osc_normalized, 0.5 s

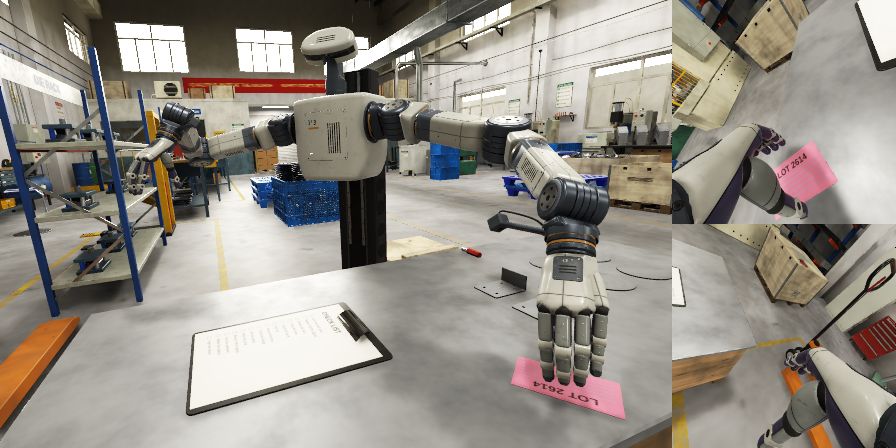R 539 -299 257, 0 0 -100, 100 0 0, 96, tips 15 -12 123, 21 106 124, 4 106 125, -13 107 122, -28 104 102. L 570 658 48, 0 9 -100, -100 6 0, 85, tips 15 3 125, 21 -97 126, 4 -97 125, -12 -98 122, -28 -98 106. Base. Camera 1093 630 349, -82 -52 -22, -52 85 -5

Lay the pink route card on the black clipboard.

[0.000, 0.000, 0.000, 0.000, 0.000, 0.000, -1.00, 0.000, 0.000, 0.000, 0.000, 0.000, 0.000, 0.000, 0.000, 0.000, 0.000, 0.000, 0.000, 0.000, 0.000, 0.000, -0.001, 0.000, -0.167, 0.000, 0.000, 0.000, -0.78, 0.000, 0.000, 0.000, 0.000, 0.000, 0.000, 0.000, 0.000, 0.000, 0.000, 0.000, 0.000, 0.000, 0.000, 0.000, 0.000, 0.000, 0.000]
